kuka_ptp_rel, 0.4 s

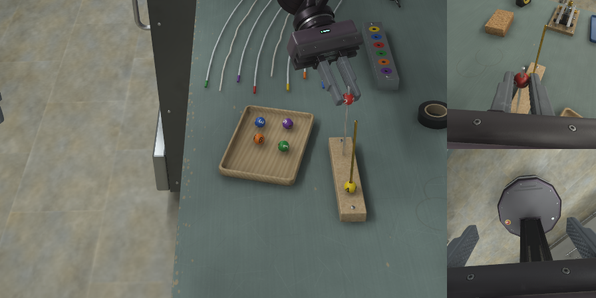R joints 148 10 -100 114 -63 52 -159, 304 42 310, 0 0 -100, 0 -100 0, 110. L joints 54 100 -85 77 0 49 -104, 487 596 139, 77 -44 -46, -50 -87 0, 19. Torso joints 680. Camera 994 -236 817, -53 57 -63, 75 66 -4

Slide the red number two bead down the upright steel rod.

R: PTP_REL {A1 0.00, A2 0.08, A3 0.03, A4 0.09, A5 0.00, A6 -0.02, A7 0.04}
L: PTP_REL {A1 -2.90, A2 -7.98, A3 -9.73, A4 -8.00, A5 16.53, A6 -0.70, A7 6.11}
L: GRIP(0.0)
